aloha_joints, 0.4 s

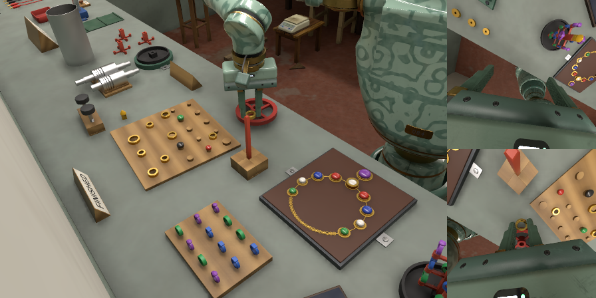R joints 105 79 -94 133 126 -109 52, 366 -330 949, 1 -1 -100, 60 -80 1, 23. L joints 121 51 -90 108 153 -127 104, 457 242 1087, 0 0 -100, 0 -100 0, 110. Torso joints 275. Base. Camera 944 49 1450, -58 -47 -66, -57 82 -8
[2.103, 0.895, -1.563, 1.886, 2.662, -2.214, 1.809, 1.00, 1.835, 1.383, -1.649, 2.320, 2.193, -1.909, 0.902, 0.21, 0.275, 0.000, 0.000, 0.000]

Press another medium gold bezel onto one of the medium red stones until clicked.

[2.094, 0.896, -1.561, 1.887, 2.653, -2.209, 1.805, 1.00, 1.841, 1.069, -1.659, 2.382, 2.184, -1.859, 1.218, 0.00, 0.277, 0.000, 0.000, 0.000]
